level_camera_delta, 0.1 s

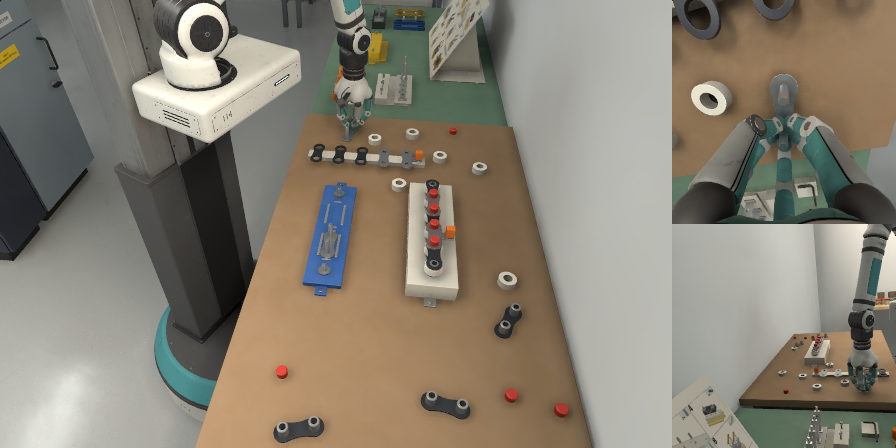R 44 750 1212, 0 100 0, -28 0 96, 4, tips 0 -9 147, 8 -2 147, 6 8 147, -6 10 147, -10 -4 147. Base. Camera 1620, 0 69 72, 100 0 0

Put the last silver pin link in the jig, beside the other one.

R500495498500499500496t500515491i482505488m488484488r512483487l519507487
